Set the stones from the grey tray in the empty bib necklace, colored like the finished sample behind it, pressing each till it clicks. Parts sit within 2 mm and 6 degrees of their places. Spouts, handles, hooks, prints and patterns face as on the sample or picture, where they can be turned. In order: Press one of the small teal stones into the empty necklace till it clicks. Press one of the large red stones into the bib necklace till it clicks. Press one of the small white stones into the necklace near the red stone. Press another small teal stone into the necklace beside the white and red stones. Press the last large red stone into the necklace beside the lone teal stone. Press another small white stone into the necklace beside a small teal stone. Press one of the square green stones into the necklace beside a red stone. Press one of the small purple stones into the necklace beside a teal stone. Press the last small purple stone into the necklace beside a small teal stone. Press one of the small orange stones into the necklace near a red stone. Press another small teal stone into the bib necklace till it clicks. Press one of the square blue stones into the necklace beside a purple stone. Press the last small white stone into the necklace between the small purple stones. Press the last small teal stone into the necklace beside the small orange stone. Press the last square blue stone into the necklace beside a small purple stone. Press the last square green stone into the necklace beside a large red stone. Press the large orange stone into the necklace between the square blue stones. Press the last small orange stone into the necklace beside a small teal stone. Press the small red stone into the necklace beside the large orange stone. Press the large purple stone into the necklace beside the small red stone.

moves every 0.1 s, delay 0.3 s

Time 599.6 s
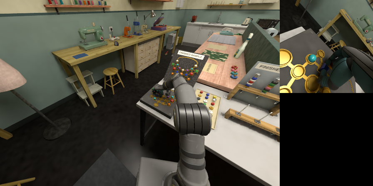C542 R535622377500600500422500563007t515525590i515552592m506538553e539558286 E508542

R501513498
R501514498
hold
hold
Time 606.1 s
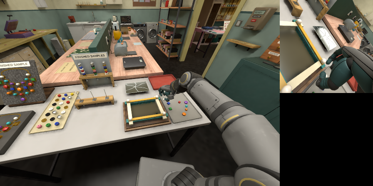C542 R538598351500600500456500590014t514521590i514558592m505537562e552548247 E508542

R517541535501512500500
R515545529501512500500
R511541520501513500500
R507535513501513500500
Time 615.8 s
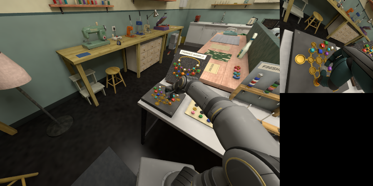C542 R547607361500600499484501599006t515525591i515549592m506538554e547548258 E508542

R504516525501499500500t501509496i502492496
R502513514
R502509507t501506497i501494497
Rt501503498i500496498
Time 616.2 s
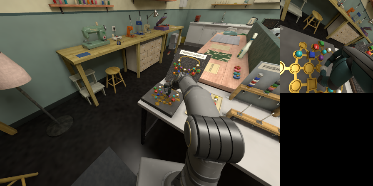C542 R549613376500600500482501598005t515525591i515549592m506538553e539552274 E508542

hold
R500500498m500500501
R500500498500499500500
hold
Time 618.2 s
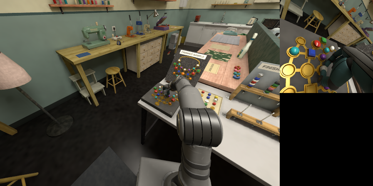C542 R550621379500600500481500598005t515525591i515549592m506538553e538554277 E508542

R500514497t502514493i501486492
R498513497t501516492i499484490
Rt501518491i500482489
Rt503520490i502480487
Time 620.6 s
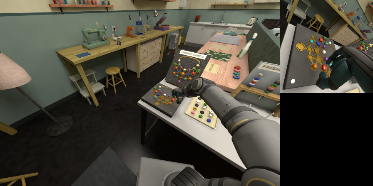C542 R557602346500600501478499598014t514521591i514557592m506536562e557549240 E508542

hold
hold
hold
hold
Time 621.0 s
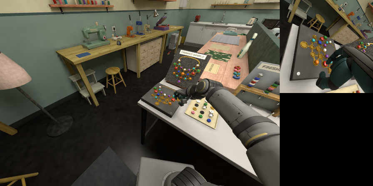C542 R558601343500600500478500598014t514521591i514557592m506536562e559550237 E508542

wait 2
B500498499
B499493494
B498486487
B496478480
B495471474
B494464468
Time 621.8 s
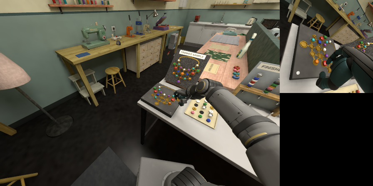C542 R558601343500600500478500598014t514521591i514557592m506536562e560550237 E508542

B493457462
B491451457
B490446452
B489442448
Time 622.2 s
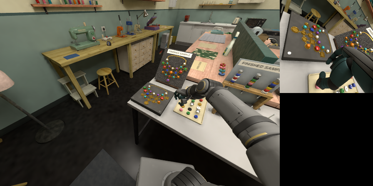C542 R558601343500600500478500598014t514521591i514557592m506536562e562550236 E508542

B488438444
B487435441
B486432439
B486430437
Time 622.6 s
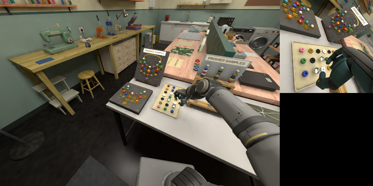C543 R558601343500600500478500598014t514521591i514557592m506536562e559550237 E508542

B486429436
B486429437
B486430438
B486432438
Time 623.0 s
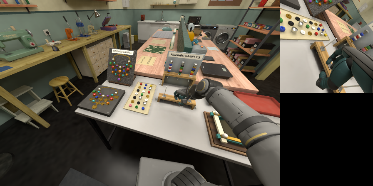C542 R558601343500600500478500598014t514521591i514557592m506536562e563550236 E508542

B487434440
B488437443
B489441447
B490445451
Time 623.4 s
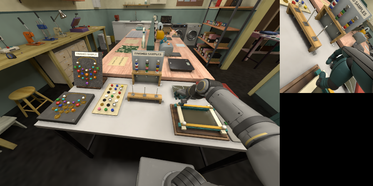C542 R558601343500600500478500598014t514521591i514557592m506536562e562550236 E508542

B491450456
B492456461
B493463466
B495470472
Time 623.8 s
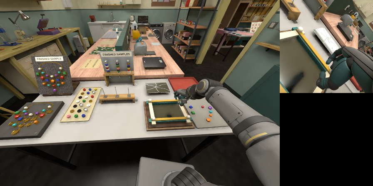C542 R558601343500600500478500598014t514521591i514557592m506536562e559550237 E508542

B496476479
R498501498 B497483486
B499491493
hold
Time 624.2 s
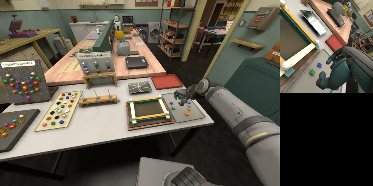C542 R558601343500600500478500598014t514521591i514557592m506536562e560550237 E508542

hold
hold
hold
hold
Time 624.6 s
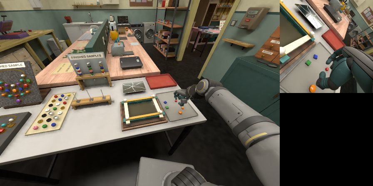C542 R558601343500600500478500598014t514521591i514557592m506536562e559550237 E508542

R505506502
R512511507500499500500
R520518513500498500500
R524522515500498500500
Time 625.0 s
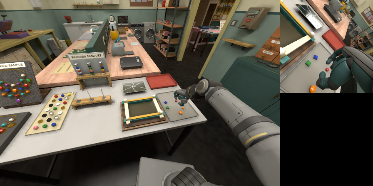C542 R559602344500600500478500598014t514521591i514557592m506536562e559550238 E508542

R528525518500498501500
R531524520500498500500
R531523522501498499500
R528524521502498498500
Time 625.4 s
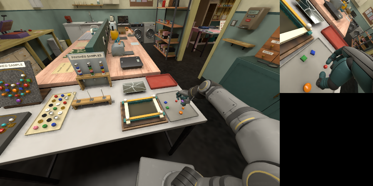C542 R567610350499600499475501597014t514521591i514557592m506536562e556548249 E508542

R523525516
R518524511501498500500
R511517505
R506511502
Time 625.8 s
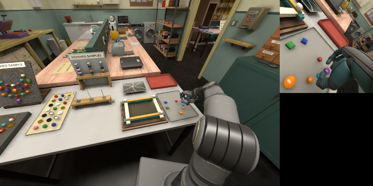C542 R578619359500600500473500596014t514521591i514557592m506536562e542551271 E508542

R501505499
hold
R499500498500500500500
hold
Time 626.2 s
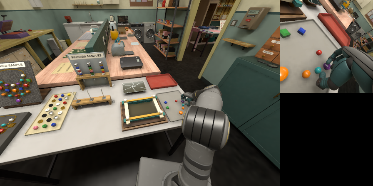C542 R581624361500600500471500596014t514521591i514557592m506536562e542553277 E508542

hold
R499504498
R497508497
R498511497
R499510497t500503500i500497500
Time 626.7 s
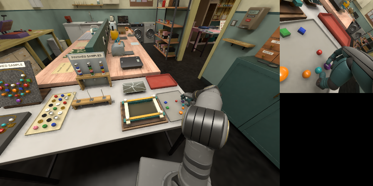C542 R581624361500600500471500596014t514521591i514557592m506536562e542553277 E508542

R500507498t500505499i500495500
R499504498
Rt500503500i500495500
Rt500502500i500495500
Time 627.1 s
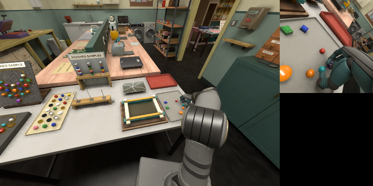C542 R581628360500600500471500596012t514522591i514556592m506536562e542554278 E508542

Rt500502500i500495500
Rt500498500i500499500
Rt500501499i500497498
R500500498500499500500t501502498m500500498
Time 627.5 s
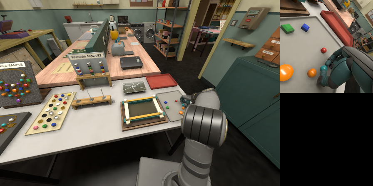C542 R580628360500600500471500596005t514526591i515550592m506536562e542554278 E508542

R500497498t501504498i501496498m500500497
R499492498
R496484497500499500500t500505498i501495498m500500497
R492477495
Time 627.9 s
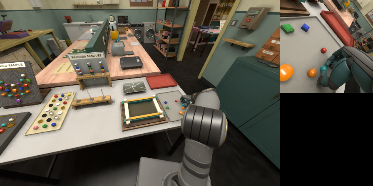C542 R580628360500600500471500596005t515525590i515549591m506536561e542554278 E508542

R483470490501498500500t500506498i501494497m500500498
R475466485501498500500
R466465480500498500500t501508497i501492496m500500498
R463468478499498500500
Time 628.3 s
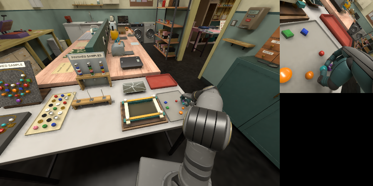C543 R578620359500600500469500595005t514526590i515549592m506537557e543551272 E508542

R463472478t501510496i502491496m500500498
R467475480499499500500
R474478483500499500500m500501498
R480483487
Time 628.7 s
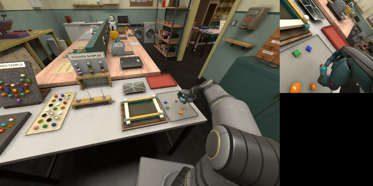C542 R566610354500600500466500594005t514526591i515549592m506537556e554548252 E508542

R488490491
R494497494
hold
hold
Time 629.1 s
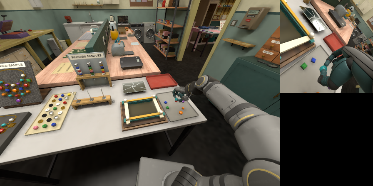C542 R557601349501600501466500594005t514526591i516549592m506537554e559549245 E508542

hold
B500502501
B501507506
B502514512
B503521518
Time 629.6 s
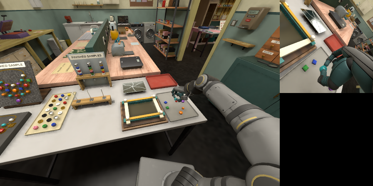C542 R557601349500600500465500594005t514526591i516549592m506538553e559549244 E508542

B503529524
B504536530
B504542535
B505548540
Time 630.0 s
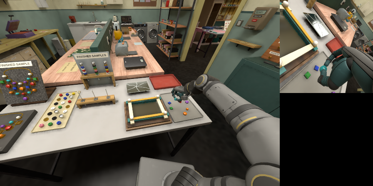C542 R557601349500600500465500594005t514526591i516549592m506538553e557549245 E508542

B505554544
B505559548
B505562552
B505566555
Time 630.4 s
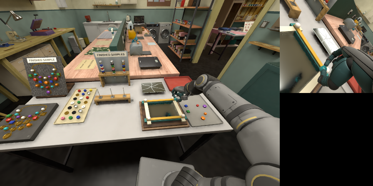C542 R557601349500600500465500594005t514526591i516549592m506538553e555549246 E508542

B506569558
Rt502509496m500500499 B506571559
B506571560
B505572560
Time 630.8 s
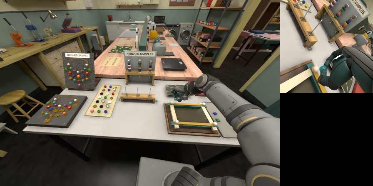C542 R557601349500600500465500594005t514526591i516549592m506538553e559549244 E508542

B505572560
B505571558
B506568557
B506565555
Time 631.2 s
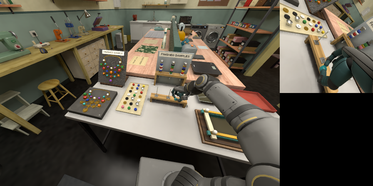C543 R557601349500600500465500594005t515526591i516549592m506538553e555549245 E508542

B505561552
B505557548
B505553543
B505548539
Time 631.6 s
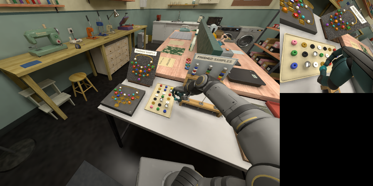C543 R557601349500600500465500594005t515526591i516549592m506538553e559549244 E508542

B504541534
B503534529
B503527523
B502520517
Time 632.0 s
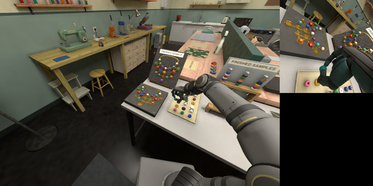C543 R557601349500600500465500594005t515526591i516549592m506538553e560549244 E508542

B502513511
hold
hold
hold
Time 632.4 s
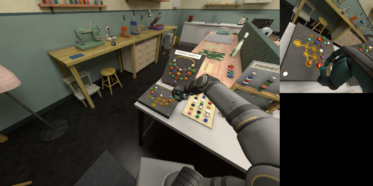C543 R557601349500600500465500594005t515526591i516549592m506538553e559549244 E508542

hold
hold
R493507501
R485515506500499500500
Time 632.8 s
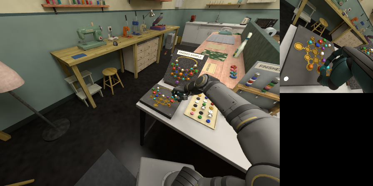C542 R557601349500600500465500594005t515526591i516549592m506538553e559549244 E508542

R476523512500498500500
R471527515500498500500
R473527513500498500500
R479525509
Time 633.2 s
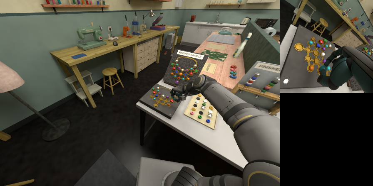C542 R553604351500600500465500594005t515526591i516549592m506538553e557548248 E508542

R487518504500498500500
R493512500
hold
R499502496
